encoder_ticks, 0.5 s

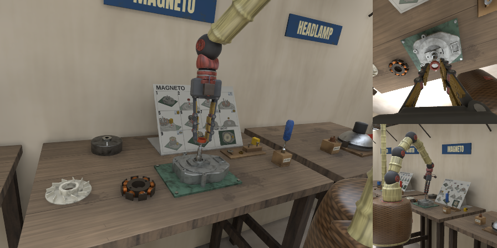R joints -43 21 18 96 8 53 -147, 406 393 155, -18 -1 -98, 8 -100 0, 29. Torso joints 262. Base. Camera -292 526 405, 95 -10 -30, -8 -99 10
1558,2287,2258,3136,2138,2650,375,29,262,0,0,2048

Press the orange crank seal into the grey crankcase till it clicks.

1558,2313,2275,3130,2142,2613,369,25,262,0,0,2048
